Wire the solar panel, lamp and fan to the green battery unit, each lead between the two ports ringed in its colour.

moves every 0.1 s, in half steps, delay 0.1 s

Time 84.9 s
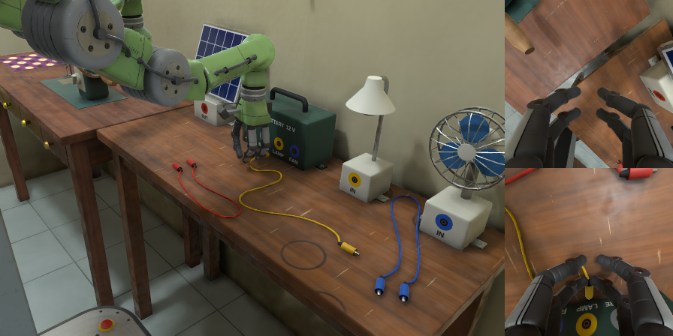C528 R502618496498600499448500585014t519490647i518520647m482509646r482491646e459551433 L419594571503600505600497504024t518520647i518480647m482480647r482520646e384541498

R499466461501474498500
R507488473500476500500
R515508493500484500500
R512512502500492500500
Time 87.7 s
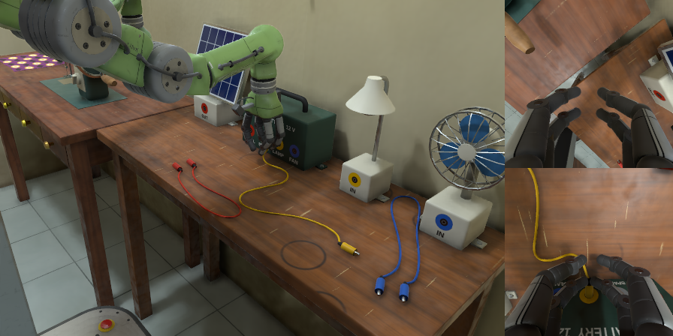C528 R511615497504600505433500574014t519490647i518520647m482509646r482491646e461550433 L419594570503600505600497504024t518520647i518480647m482480647r482520646e384541498

hold
R499496497m500486494
R494498494
R494498494
hold
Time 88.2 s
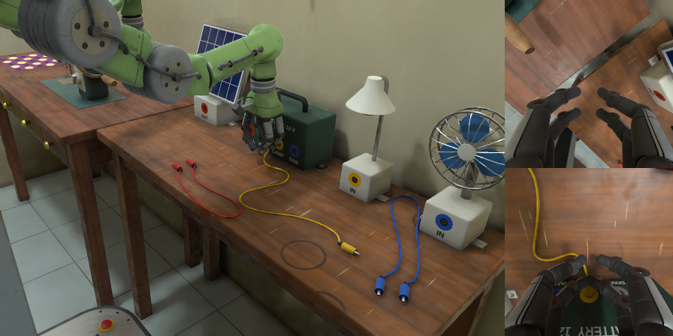C528 R511614497505600505433500574014t519490647i518520647m482505645r482494645e460550433 L419594571503600505600497504024t518520647i518480647m482480647r482520646e384541498

hold
hold
R501500498m500501500r500501500
R504500501t500499500m500505501r500496501
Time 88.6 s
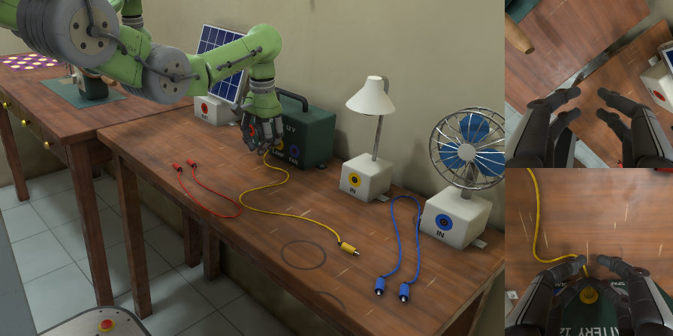C528 R510614497505600505433500574014t519490647i518520647m482505645r482494645e460550432 L419594571503600505600497504024t518520647i518480647m482480647r482520646e384541498

R504500501t500495500i500503500m500509501r500492501
R501498496500502500500t500494500i500505500m500510501r500490501
R498480482503506497500t500492500i500508500m500510501r500490501
R495464466508510494500t500492500i500507500m500510501r500490501
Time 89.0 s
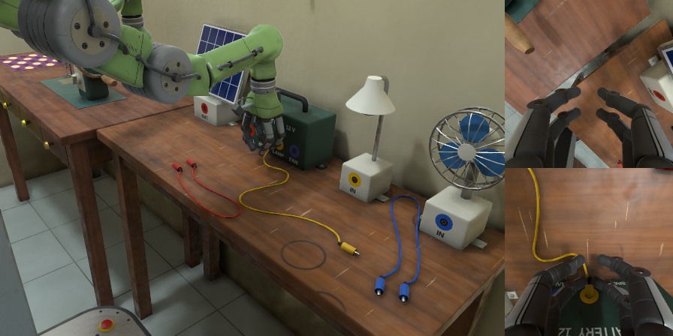C528 R511614496505600505434500575022t519485647i518522647m482513646r482487646e459551431 L419594571503600505600497504024t518520647i518480647m482480647r482520646e384541498

R499462449515520493500i500504500
R508468435519530490500i500500499
R515476433516532491500i500497500r500499500
R520482437513532494500i500496500
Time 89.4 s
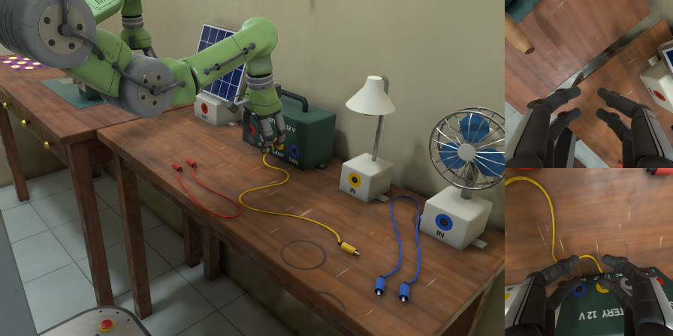C528 R512606485514598515448494585033t519478647i518527647m482521647r482478647e451554418 L419594570503600505600497504024t518520647i518480647m482480647r482520646e384541498

R527488429507536498500i500495500
R531490418504540501500
R536492411503544503500
R537496407501546504500
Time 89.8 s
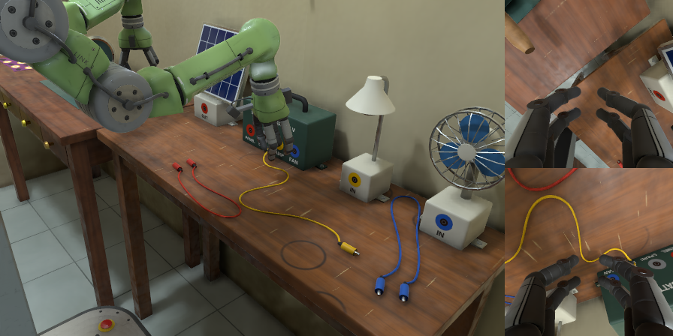C528 R517604471518597516470490595029t519478647i518523647m482522647r482478647e447555412 L419594571503600505600497504024t518520647i518480647m482480647r482520646e384541498

R540498406501548504500
R542502405501548504500
R544506405501550504500
R543510409501550504500
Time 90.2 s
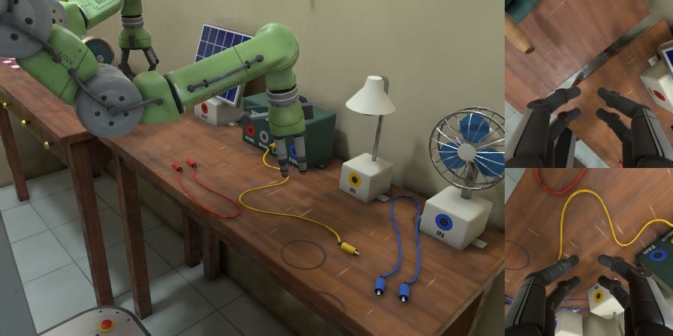C528 R526604450520597511506487599028t519478647i518522647m482522647r482478647e446555409 L419594570503600505600497504024t518520647i518480647m482480647r482520646e384541498

R543514409502550505500
R545518410502552507500
R544528412501556515500
R543532420500556523500
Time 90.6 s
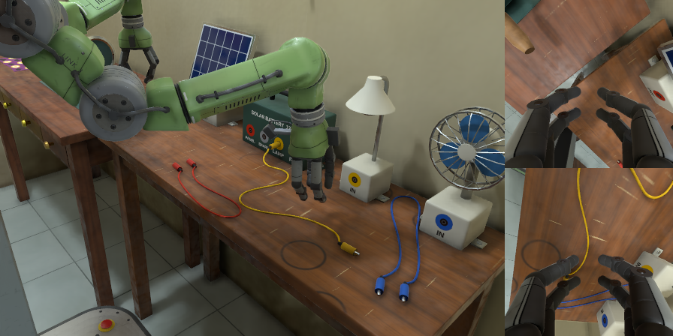C528 R537608428517598505548487587028t519478647i518522647m482522647r482478647e454556409 L419594570503600505600497504024t518520647i518480647m482480647r482520646e384541498

R530532445499544527500
R516528472498530525500
R505514491497516514500
R499502497
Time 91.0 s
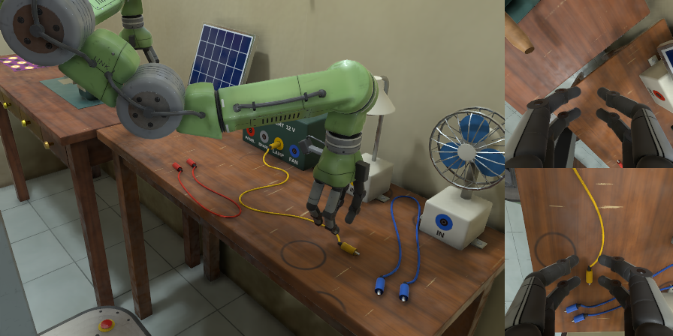C528 R542615417499600502573499568028t519478647i518522647m482522647r482478647e466554409 L419594570503600505600497504024t518520647i518480647m482480647r482520646e384541498

hold
hold
hold
hold
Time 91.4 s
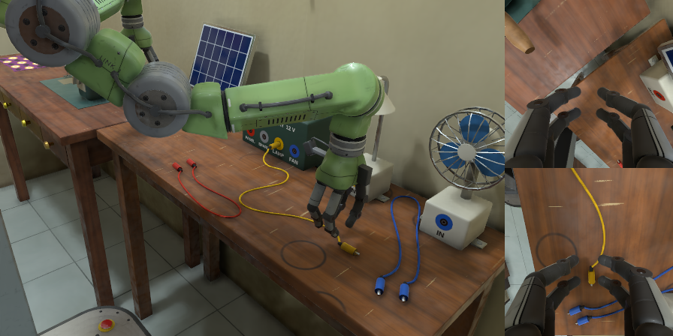C528 R542615417499600502574500568028t519478647i518522647m482522647r482478647e466554409 L419594570503600505600497504024t518520647i518480647m482480647r482520646e384541498

R500500500
R499500502
hold
hold
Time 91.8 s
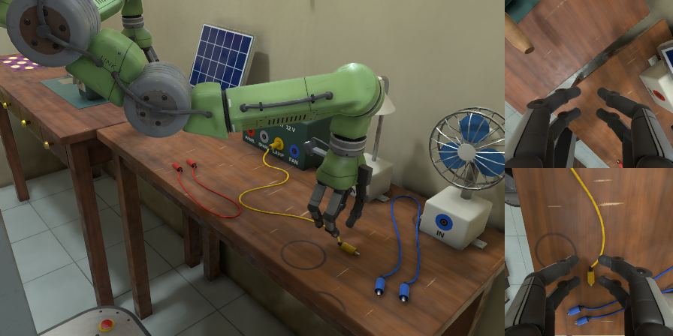C528 R542615418499600502574500568028t519478647i518522647m482522647r482478647e466554409 L419594570503600505600497504024t518520647i518480647m482480647r482520646e384541498

hold
Rt500502500i500492500m500504500r500495500
hold
Ri500492500m500504500
hold
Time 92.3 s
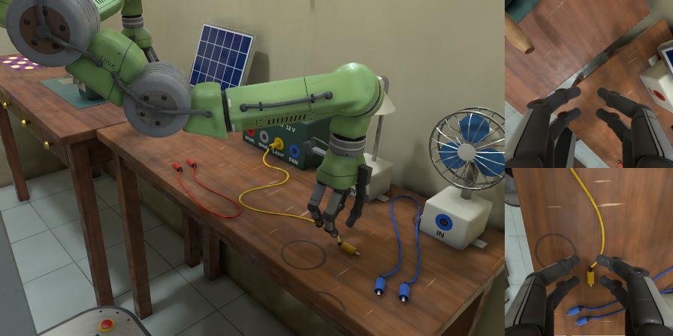C528 R542615418499600502574500568022t519480647i518517647m482524647r482476647e466554409 L419594570503600505600497504024t518520647i518480647m482480647r482520646e384541498

hold
hold
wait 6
R497498497
hold
